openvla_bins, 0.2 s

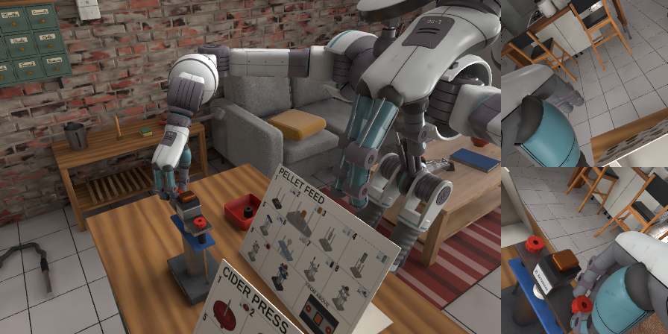R -192 63 956, 3 87 50, -44 46 -77, 18, tips 22 37 153, 34 76 154, 9 75 155. L 156 -4 426, 3 86 51, 76 -35 55, 119, tips 21 14 152, 30 -130 154, 6 -130 154. Base. Camera 793, -3 -86 -51

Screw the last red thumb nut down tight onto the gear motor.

128 131 130 128 128 128 7 128 128 128 128 128 128 128 128 128 128 128 128 128 128 128 255 128 128 128 128 128 128 128 128 128 128 128 128
